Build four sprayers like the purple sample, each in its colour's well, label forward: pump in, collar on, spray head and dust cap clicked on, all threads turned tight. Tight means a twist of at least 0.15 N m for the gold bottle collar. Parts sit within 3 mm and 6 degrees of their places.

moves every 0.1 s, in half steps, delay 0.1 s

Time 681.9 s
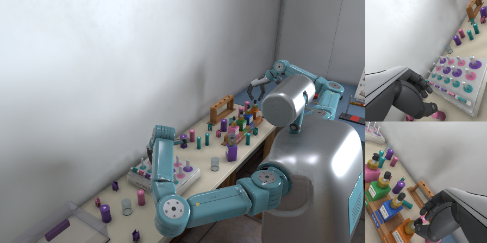C530 R594702662496600501406496534022t516527624i524565625m506564625e669671606 L471694506500600500550500414022t516472625i524435626m506435625e489670416

R497472499497500492500
Ri500499500
hold
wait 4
R499502503
hold
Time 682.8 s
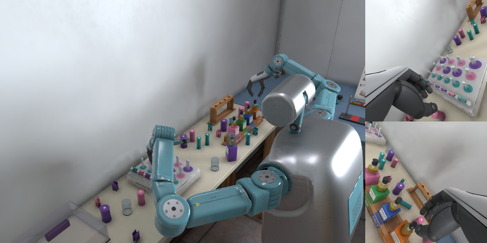C530 R594697662500600500406500534022t516528624i524565625m506565625e665670608 L471695506500600500550500414022t516472625i524435626m506435625e489670416

R500500500
hold
Ri500501500
Rt514505500i501511502m500505502
Rt538524492i503541498m500522505
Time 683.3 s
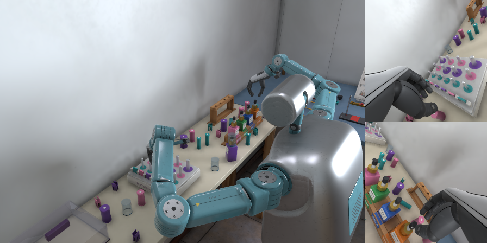C530 R594697662500600500406500534022t516528624i524565625m506565625e665670608 L471695506500600500550500414022t516472625i524435626m506435625e489670416

Rt549542477i503558487m500554500
Rt536556461i502562472m498577479
Rt505557455m498563473
Rt491538470i500520483
Rt489518485i500508492m499512488
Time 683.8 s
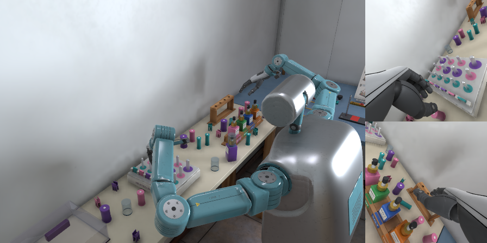C530 R594697662500600500406500534039t570584589i527635605m505641614e665670608 L471695506500600500550500414022t516472625i524435626m506435625e489670416

Rt492507496
R498504501501500502500t496502499
R491522504504506509500
R483544507508514519500
R479558509514522532500
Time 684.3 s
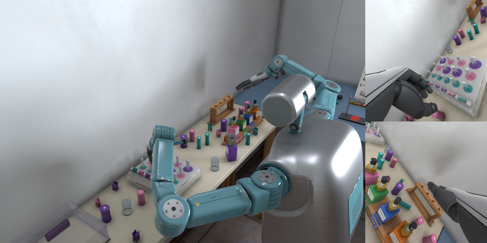C530 R593699662497600501406497535029t556604574i527644597m504653602e666671607 L471695506500600500550500414022t516472625i524435626m506435625e489670416

R476564511518526538500
R476568511522528541500
R476568511524528539500
R479560504520520530500
R481550501512510518500
